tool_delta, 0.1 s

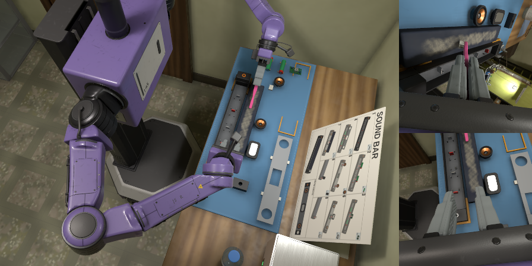R 74 965 412, 23 69 68, 95 0 -32, 30. L 192 1058 714, -24 63 -73, -20 -77 -60, 7. Base. Camera 1160, -2 90 43, 100 2 0

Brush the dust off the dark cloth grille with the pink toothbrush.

R500500500500500500500 L500452446504500500493 B500500500
